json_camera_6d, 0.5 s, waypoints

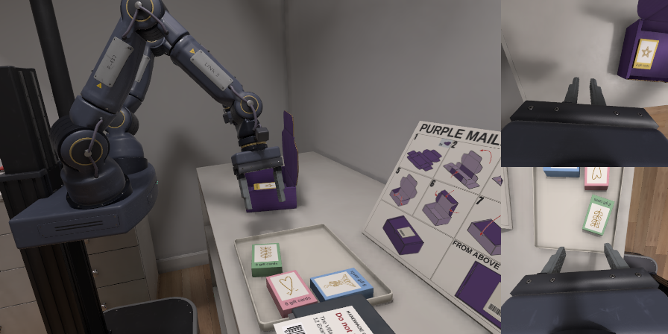R 34 79 709, 20 98 -5, -93 17 -32, 75. L -35 -117 1220, 29 92 27, 3 27 -96, 20. Base. Camera 387, -8 -96 -28
{"right": {"position": [0.034, 0.079, 0.709], "rotation": [0.309, -0.110, -0.945, -0.930, 0.175, -0.324], "gripper": 0.075}, "left": {"position": [-0.035, -0.117, 1.220], "rotation": [0.957, -0.287, -0.050, 0.031, 0.272, -0.962], "gripper": 0.020}, "base": [0.000, 0.000, 0.000]}

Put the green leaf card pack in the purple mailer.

{"right": {"position": [0.030, 0.133, 0.635], "rotation": [-0.041, -0.064, -0.997, -0.997, 0.072, 0.037], "gripper": 0.075}, "left": {"position": [-0.035, -0.117, 1.220], "rotation": [0.957, -0.287, -0.050, 0.031, 0.271, -0.962], "gripper": 0.020}, "base": [0.000, 0.000, 0.000]}
